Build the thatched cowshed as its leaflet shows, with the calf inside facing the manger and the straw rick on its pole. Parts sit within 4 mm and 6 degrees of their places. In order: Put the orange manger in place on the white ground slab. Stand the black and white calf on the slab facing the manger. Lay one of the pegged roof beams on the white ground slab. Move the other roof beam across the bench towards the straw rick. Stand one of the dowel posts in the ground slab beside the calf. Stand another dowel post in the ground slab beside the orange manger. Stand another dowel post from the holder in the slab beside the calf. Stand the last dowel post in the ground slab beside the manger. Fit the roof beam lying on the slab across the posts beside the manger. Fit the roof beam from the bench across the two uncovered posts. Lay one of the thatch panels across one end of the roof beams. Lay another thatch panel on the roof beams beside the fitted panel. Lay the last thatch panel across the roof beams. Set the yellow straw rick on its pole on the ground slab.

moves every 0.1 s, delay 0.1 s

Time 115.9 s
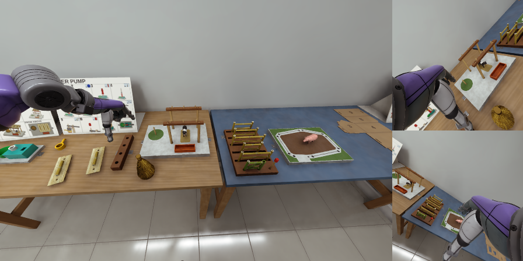C545 R598515278500600500500500600096t515488623i521606624m504606625r487607622e624529222 L431576333500600500470500405072t515512623i515395624m506457574r490459566e377520252 E500545

B494528492
B494529492
B494530492
B494531491
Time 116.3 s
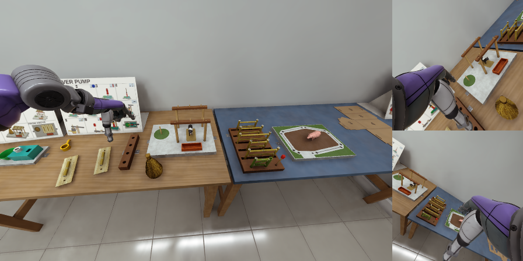C545 R598515278500600500500500600096t515488623i521606624m504606625r487607622e624529222 L431576333500600500470500405072t515512623i515395624m506457574r490459566e377520251 E500545

B493532491
B493533491
B493535491
B493535490
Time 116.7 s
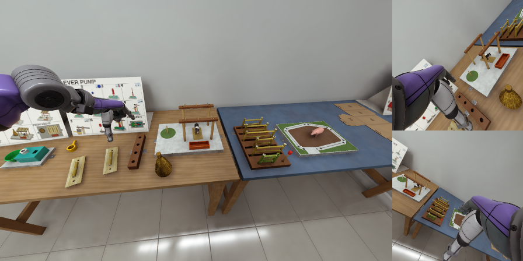C545 R598515278500600500500500600096t515488623i521606624m504606625r487607622e624529222 L431576333500600500470500405072t515512623i515395624m506457574r490459566e377520251 E500545

B493535490
B493536490
B493537490
B493538489
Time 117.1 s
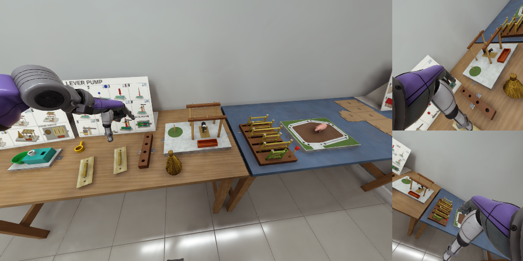C545 R598515278500600500500500600096t515488623i521606624m504606625r487607622e624529222 L431576333500600500470500405072t515512623i515395624m506457574r490459566e377520251 E500545

B492539489
B492540489
B492540489
B492540489
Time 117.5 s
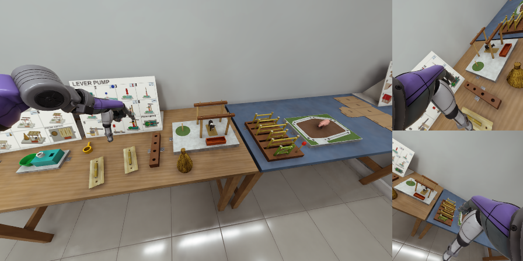C545 R598515278500600500500500600096t515488623i521606624m504606625r487607622e624529222 L431576333500600500470500405072t515512623i515395624m506457574r490459566e377520251 E500545

B492540489
B491541488
B491542488
B491543488
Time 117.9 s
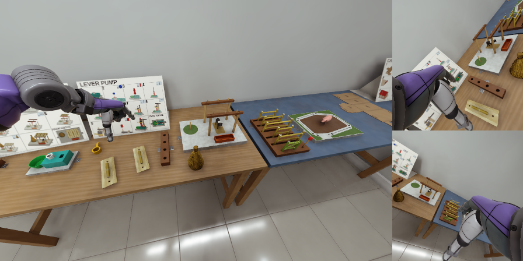C545 R598515278500600500500500600096t515488623i521606624m504606625r487607622e624529222 L431576333500600500470500405072t515512623i515395624m506457574r490459566e377520251 E500545

B492543489
B492543488
B492543488
B491543488
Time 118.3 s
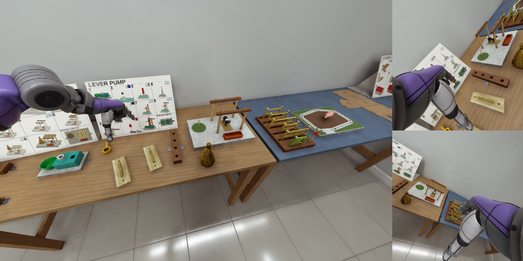C545 R598515278500600500500500600096t515488623i521606624m504606625r487607622e624529222 L431576333500600500470500405072t515512623i515395624m506457574r490459566e377520251 E500545

B491544488
B491544488
B491544487
B491545487
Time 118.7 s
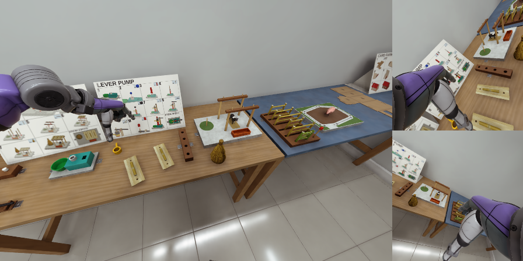C545 R598515278500600500500500600096t515488623i521606624m504606625r487607622e624529222 L431576333500600500470500405072t515512623i515395624m506457574r490459566e377520252 E500545

B492544488
B491545488
B491544488
B491545487
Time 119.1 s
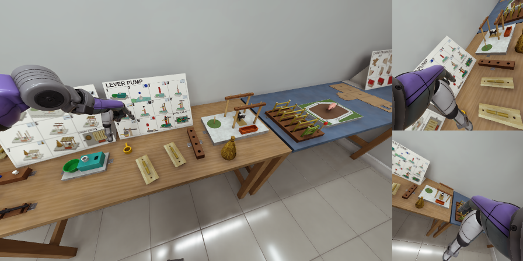C545 R598515278500600500500500600096t515488623i521606624m504606625r487607622e624529222 L431576333500600500470500405072t515512623i515395624m506457574r490459566e377520252 E500545

B492544488
B491545487
B491543488
B491543488
